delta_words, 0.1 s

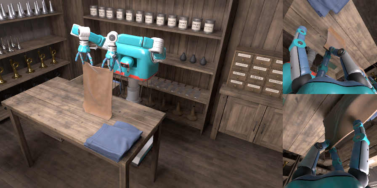R -397 569 1417, -8 99 -13, -49 -15 -86, 0, tips 0 -8 126, 76 0 122, 0 4 127, -75 0 122. L -186 569 1311, -7 99 -12, -48 -14 -86, 0, tips 0 5 125, 75 0 122, 0 -3 127, -75 0 122. Base. Camera 1774, 2 50 86, 100 -3 0

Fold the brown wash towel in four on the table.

R right 8 down 16 away 16 tipaway 0 open 1t500533475i500500500m500455461r500500500 L right 7 down 15 away 13 tipaway 1t500471476i500500500m500544461r500500500 B500500500
